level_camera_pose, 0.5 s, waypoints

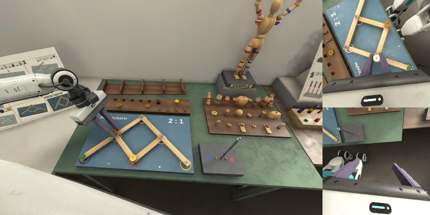R 387 264 30, 0 100 0, 96 0 -28, 128. L -196 489 285, 35 93 -14, -38 0 -93, 24. Base. Head 16 50. Camera 564, 0 76 65, 100 0 0
R597566257500600500596500472128 L451622321535593486462500407024 B500500500 E500500

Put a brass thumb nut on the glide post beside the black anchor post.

R597566258500600500596500472128 L451624321535593486462500407000
